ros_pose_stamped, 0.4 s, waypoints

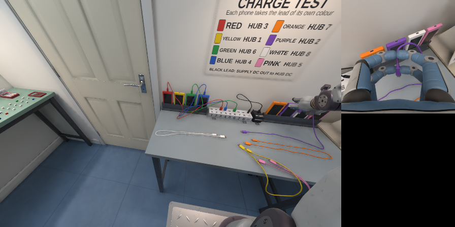R 864 -425 1027, 69 -38 -61, -46 -89 4, 0, tips 18 -9 131, 18 4 131, -18 11 128, -18 -12 129. Base. Head 9 42. Camera 281 203 1415, 73 11 -67, 15 -99 0
pose: {position: {x: 0.8637, y: -0.4253, z: 1.0273}, orientation: {x: 0.875, y: -0.203, z: 0.423, w: 0.119}}
gripper: {position: 0.0000}
thumb: {thumb_x: 0.0180, thumb_y: -0.0091, thumb_z: 0.1312}
index: {index_x: 0.0184, index_y: 0.0042, index_z: 0.1308}
middle: {middle_x: -0.0184, middle_y: 0.0105, middle_z: 0.1282}
ring: {ring_x: -0.0184, ring_y: -0.0119, ring_z: 0.1292}
base: {forward: 0.0000, left: 0.0000, turn_left: 0.000}
head: {pan: 0.151, tilt: 0.740}

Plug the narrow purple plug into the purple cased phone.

pose: {position: {x: 0.9093, y: -0.4534, z: 1.0684}, orientation: {x: 0.781, y: -0.102, z: 0.613, w: 0.059}}
thumb: {thumb_x: 0.0181, thumb_y: 0.0063, thumb_z: 0.1196}
index: {index_x: 0.0184, index_y: -0.0182, index_z: 0.1128}
middle: {middle_x: -0.0184, middle_y: -0.0085, middle_z: 0.1172}
ring: {ring_x: -0.0184, ring_y: 0.0080, ring_z: 0.1168}
base: {forward: 0.0000, left: -0.0002, turn_left: 0.000}
head: {pan: 0.150, tilt: 0.740}
